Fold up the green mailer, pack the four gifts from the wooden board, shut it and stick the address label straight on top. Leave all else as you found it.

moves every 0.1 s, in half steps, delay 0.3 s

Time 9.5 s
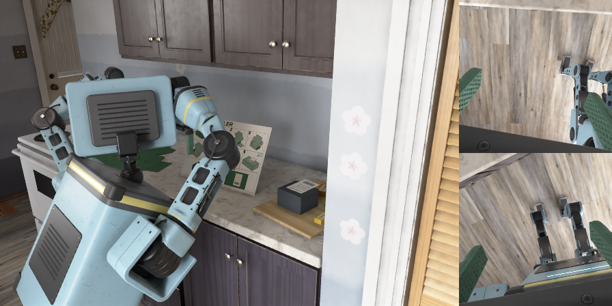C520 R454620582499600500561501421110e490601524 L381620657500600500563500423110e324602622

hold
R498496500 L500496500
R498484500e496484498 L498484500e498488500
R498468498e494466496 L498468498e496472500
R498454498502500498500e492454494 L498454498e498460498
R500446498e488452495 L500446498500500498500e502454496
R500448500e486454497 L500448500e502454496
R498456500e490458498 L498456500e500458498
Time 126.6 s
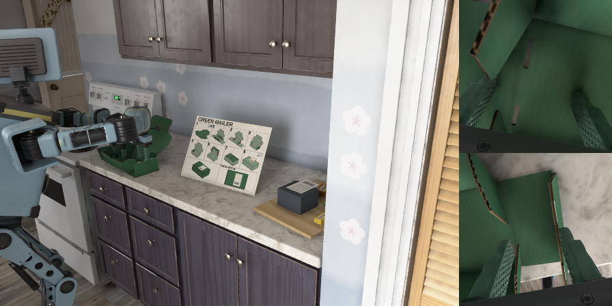C520 R389677712497600504568505427049e392615634 L347694757500600502566501425080e275641784

R513512485
R525504471502500504481
R534494461506500508500e508498448
R538484458509502512460e509500440
R552480458515512519468e507506430
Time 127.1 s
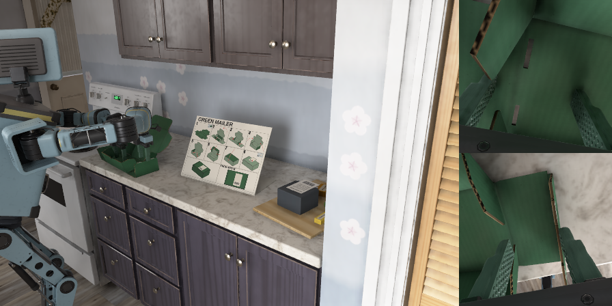C520 R391677710497600505568506427050e392615633 L347694757500600502566501425080e275641784

R564492459519520525500e505518430
R574510467521526529500
R569534477519526531500
R548564496519516525500
R519582517519504519500
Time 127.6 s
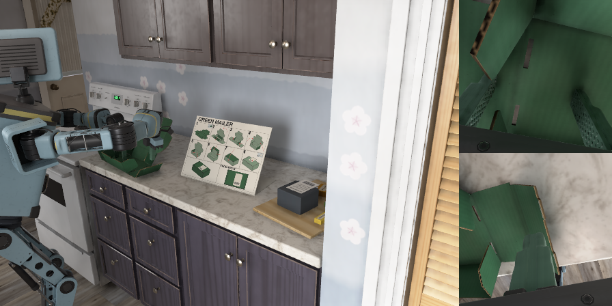C520 R404673699482597519558526423000e394616616 L347694757500600502566501425080e275641785

R476570547517496515500
R445544570518492509500
R454512552514494507500
R477494523510496506512
R496476506514498503500e501494480
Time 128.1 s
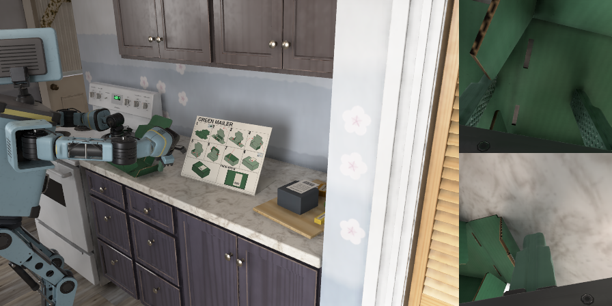C520 R408689703465586537545550426000e394630614 L347694758500600502566501425080e275641785

R494474506522498499527e500496466
R483474513528500497500
R475476523532504497527
R467480531532506493500
R460484536530510491512
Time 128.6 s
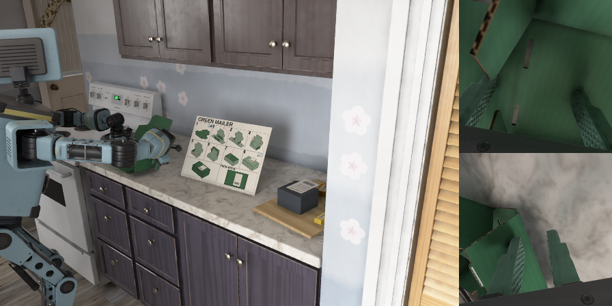C520 R402685708463579549546562436032e394632612 L347694758500600502566501425080e275641785

R454486542527514489500
R452486544519518489500
R454486544510510494500
R460488540502502500492e507486530
R479494525e505488524
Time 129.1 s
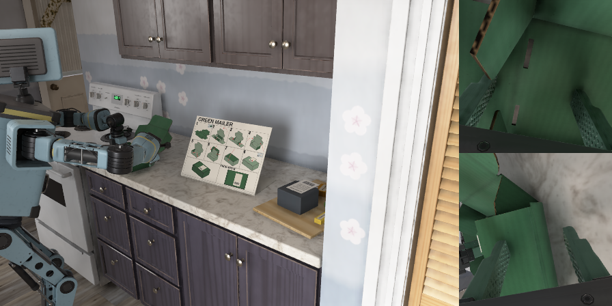C520 R392679717475564572546573451058e393635603 L347694758500600502566501425080e275641785

Re502494510
R502502504
R506504500498498502489
R529510479494492504500
R554520456488486507460
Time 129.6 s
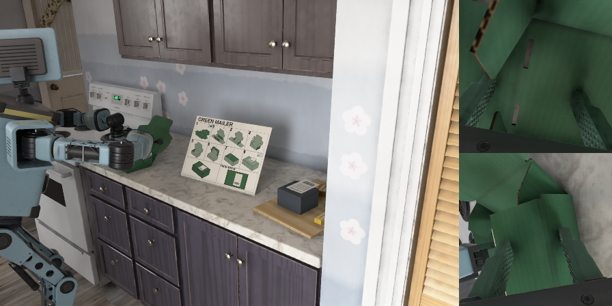C520 R385676723478563574546574451051e393632607 L347694758500600502566501425080e275641785

R571528443476484507500
R573536445466486506500
R562536459462490508500
R545552472460496508500
R512556501466500506500
